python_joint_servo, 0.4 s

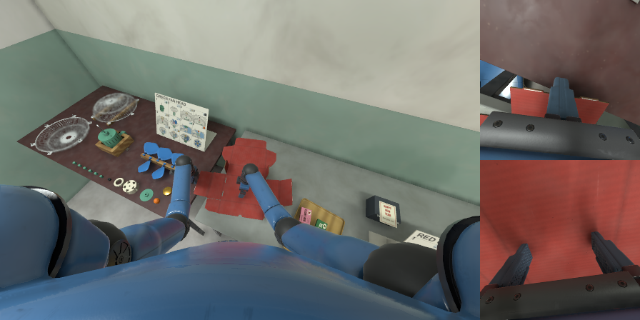R joints -27 15 66 8 -76 -61, 471 18 17, 1 16 -99, -100 7 0, 94. L joints 12 11 73 0 -84 -106, 488 307 24, 1 1 -100, 100 -7 1, 0. Torso joints 777. Base. Camera 95 5 911, 54 4 -84, 7 -100 0
right.servo_j([-0.465, 0.261, 1.153, 0.147, -1.333, -1.062])
right.gripper.move(0.094)
left.servo_j([0.215, 0.195, 1.278, -0.006, -1.468, -1.856])
left.gripper.move(0.000)
torso.move(0.777)
base.move(0.000, 0.000, 0.000)

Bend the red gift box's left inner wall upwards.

right.servo_j([-0.462, 0.266, 1.108, 0.158, -1.290, -1.078])
left.servo_j([0.258, 0.219, 1.296, 0.127, -1.560, -1.910])
torso.move(0.776)
